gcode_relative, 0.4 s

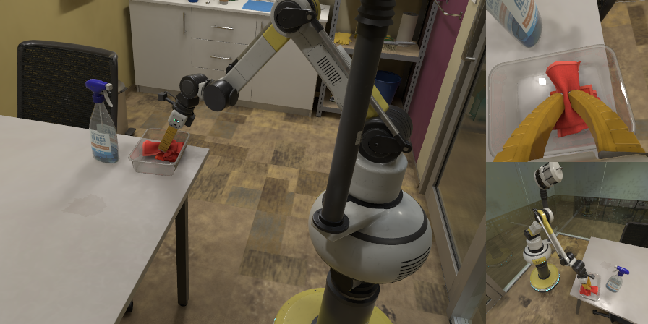R 629 342 786, 27 32 -91, 77 -64 0, 7. Camera -579 862 1570, 69 -49 -54, -55 -84 6

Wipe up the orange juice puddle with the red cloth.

G91 G1 X-0.1 Y0.1 Z0.1 A0.0 B0.0 C0.0 S47.2
